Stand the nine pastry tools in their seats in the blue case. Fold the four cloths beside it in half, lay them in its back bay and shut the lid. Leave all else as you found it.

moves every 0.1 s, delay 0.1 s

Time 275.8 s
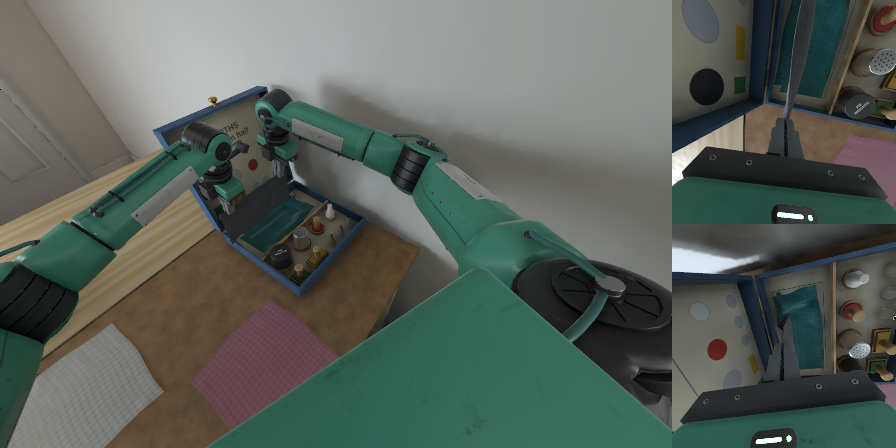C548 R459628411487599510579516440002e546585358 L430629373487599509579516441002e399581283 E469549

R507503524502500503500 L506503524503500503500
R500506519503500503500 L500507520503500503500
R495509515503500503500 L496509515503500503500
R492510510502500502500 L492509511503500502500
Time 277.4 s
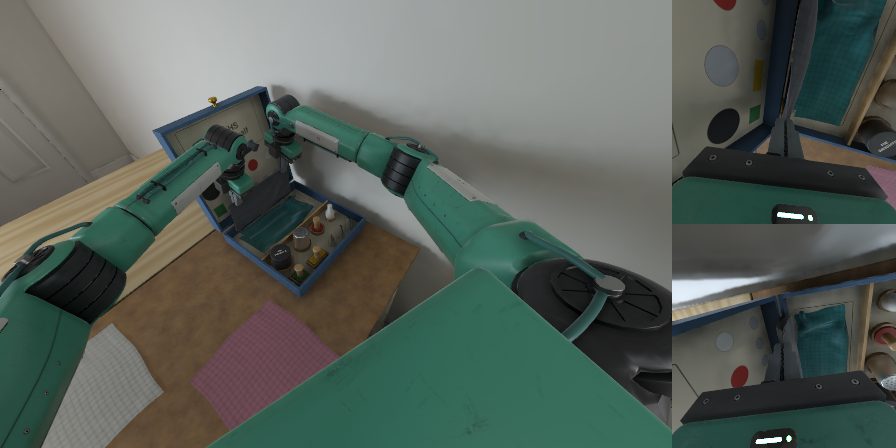C548 R457635423481597514577524441002e541586358 L428636385481597515578524442002e410581288 E469549

hold
hold
hold
hold
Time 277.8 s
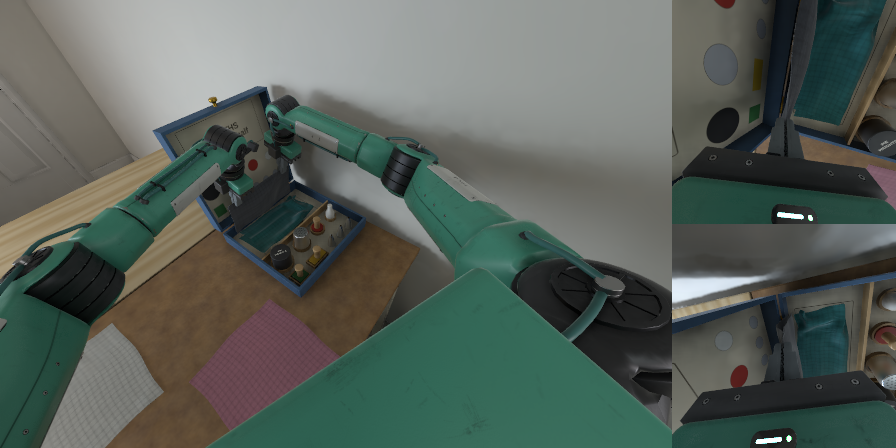C548 R457635423481597514577524441002e541586357 L428636385481597514578524442002e410581288 E469549

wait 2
Re494504498
Re491511496
Re489515494
R499498498e487516492
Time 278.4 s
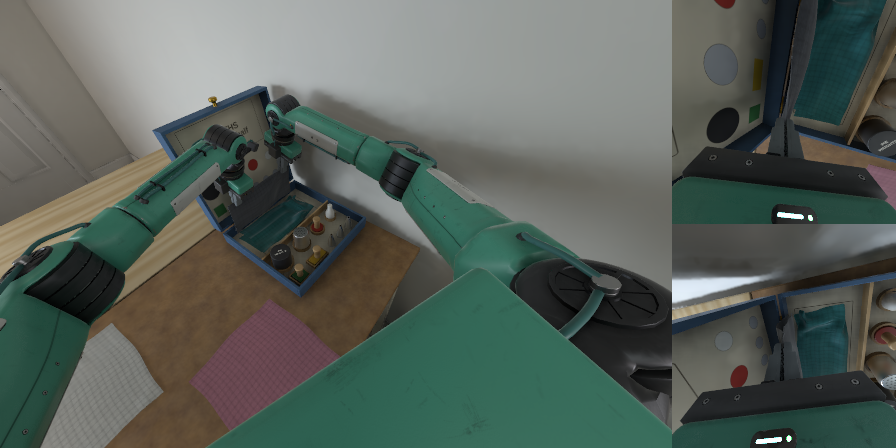C548 R457635423481597514578524441002e539590356 L427636385481597514578524442002e410581288 E469549

Re486515492
R500498499e486515491
Re485514491
hold
